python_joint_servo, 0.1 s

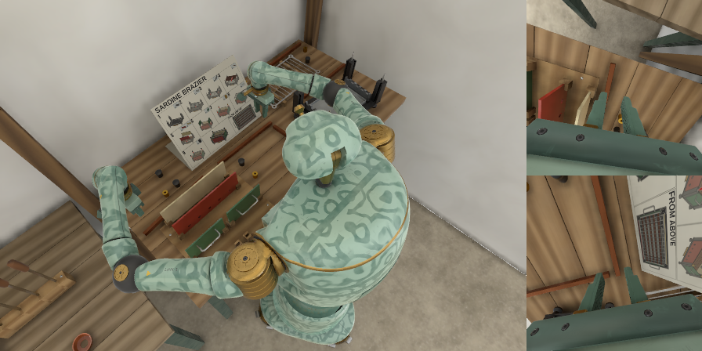R joints 77 37 -64 74 111 -120 -18, 582 -282 923, 0 0 -100, 100 0 0, 34. L joints 79 46 -66 77 116 -119 -17, 564 343 941, -1 0 -100, 100 10 -1, 25. Torso joints 310. Base. Camera -97 340 1912, 39 -35 -85, -71 -70 -4
right.servo_j([1.347, 0.650, -1.120, 1.287, 1.942, -2.088, -0.306])
right.gripper.move(0.034)
left.servo_j([1.383, 0.810, -1.154, 1.348, 2.022, -2.084, -0.291])
left.gripper.move(0.025)
torso.move(0.310)
base.move(0.000, 0.000, 0.000)

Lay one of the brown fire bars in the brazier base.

right.servo_j([1.372, 0.680, -1.127, 1.344, 1.970, -2.101, -0.268])
left.servo_j([1.408, 0.839, -1.161, 1.397, 2.044, -2.092, -0.261])
torso.move(0.285)
